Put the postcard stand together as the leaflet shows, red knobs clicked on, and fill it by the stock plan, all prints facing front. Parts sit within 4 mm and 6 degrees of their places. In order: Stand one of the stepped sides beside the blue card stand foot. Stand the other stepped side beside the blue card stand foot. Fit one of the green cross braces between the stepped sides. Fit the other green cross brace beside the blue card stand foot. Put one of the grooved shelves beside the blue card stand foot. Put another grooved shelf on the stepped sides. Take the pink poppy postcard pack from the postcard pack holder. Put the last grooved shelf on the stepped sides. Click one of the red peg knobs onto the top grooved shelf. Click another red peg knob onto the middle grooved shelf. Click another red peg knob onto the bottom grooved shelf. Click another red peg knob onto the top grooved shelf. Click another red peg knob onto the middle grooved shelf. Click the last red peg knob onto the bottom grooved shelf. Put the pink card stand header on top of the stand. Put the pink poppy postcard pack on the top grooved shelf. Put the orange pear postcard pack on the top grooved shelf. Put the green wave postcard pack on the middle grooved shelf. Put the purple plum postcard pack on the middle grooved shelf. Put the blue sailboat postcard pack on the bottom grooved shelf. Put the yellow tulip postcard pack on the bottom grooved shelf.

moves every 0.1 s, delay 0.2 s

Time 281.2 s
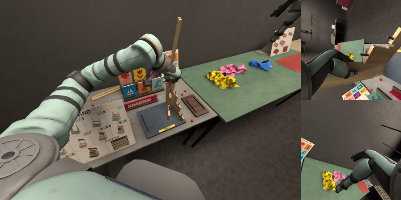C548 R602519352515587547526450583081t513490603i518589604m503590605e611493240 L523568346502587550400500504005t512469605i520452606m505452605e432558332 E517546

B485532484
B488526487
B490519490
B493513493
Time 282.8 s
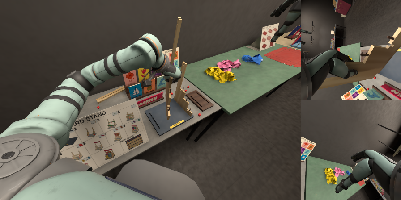C548 R602519351515587547526450583081t513490603i518589604m503590605e613493240 L523568346502587550400500504005t512469605i520452606m505452605e433558331 E517546

L497500498496485503500
L495516498496483504500
L493532498496483504500
L491544498497483503500
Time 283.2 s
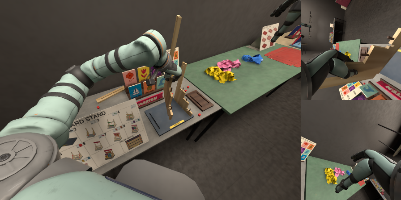C548 R602519351515587547526450583081t513490603i518589604m503590605e613493240 L522569345490589545401495486005t512469605i520452606m505452605e436552332 E517546

L488549499499483503500e500525496
L483550500501484503500
L476546501504487502500
L470542503507491500500
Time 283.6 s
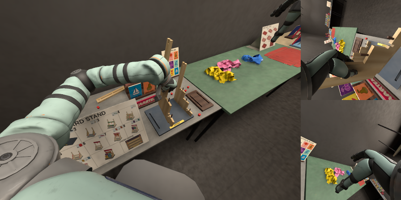C549 R602519351515587547526450583081t513490603i518589604m503590605e613493240 L517589345474589537408489461005t512469605i520452606m505452605e435562330 E517546

L472542506508497498500
L477542507508502498500
L485534507506503498500
L493524506504503499500
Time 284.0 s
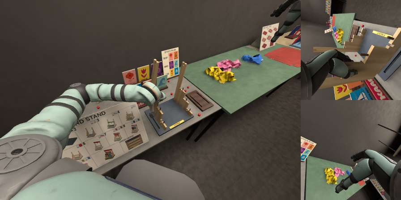C548 R602519351515587547526450583081t513490603i518589604m503590605e613493240 L505609348471585543413495451005t512469605i520452606m505452605e423574323 E517546

L497512502503502499500
hold
hold
L500497499
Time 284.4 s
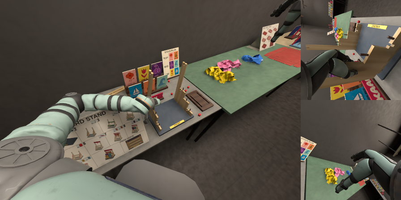C549 R602519352515587547526450583081t513490603i518589604m503590605e613493240 L502619350474583549411499454005t512469605i520452606m505452605e419578320 E517546

hold
hold
hold
L499502500500498498500
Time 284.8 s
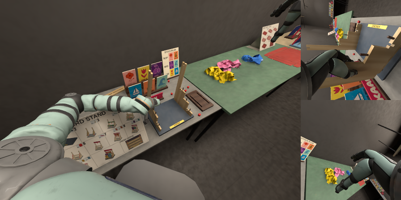C548 R602519351515587547526450583081t513490603i518589604m503590605e613493240 L502619350474583549411499454005t512469605i520452606m505452605e419578320 E517546

L499505501501496497500
L500503501501497498500
L501501500
L501499500
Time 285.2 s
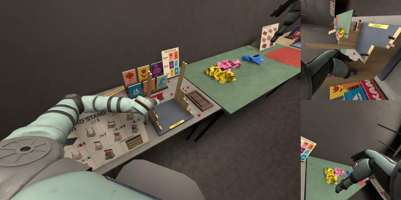C548 R602519351515587547526450583081t513490603i518589604m503590605e613493240 L502621351475584549413502451005t512469605i520452606m505452605e419580319 E517546

L501499500
L502499501
hold
L499498499
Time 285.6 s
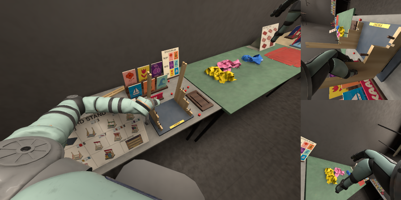C548 R602519351515587547526450583081t513490603i518589604m503590605e613493240 L503621351475584549413502451005t512469605i520452606m505452605e420580320 E517546

L498498498
L497499498
L496499498
hold
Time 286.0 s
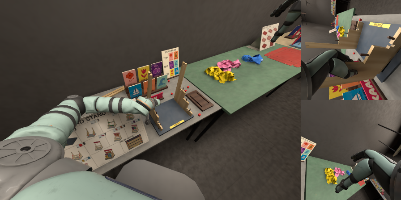C548 R602519351515587547526450583081t513490603i518589604m503590605e613493240 L503621351475584549413502451005t512469605i520452606m505452605e419580319 E517546

L498498499
L500499500
L502499500
L503499500
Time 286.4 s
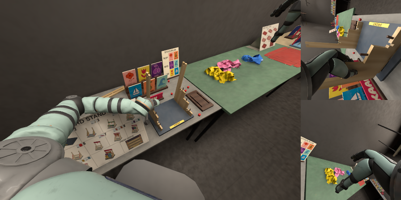C548 R602519351515587547526450583081t513490603i518589604m503590605e613493240 L502622351475584549413502451005t512469605i520452606m505452605e419580319 E517546

L503499500
L501499498
L500499494
L501499492
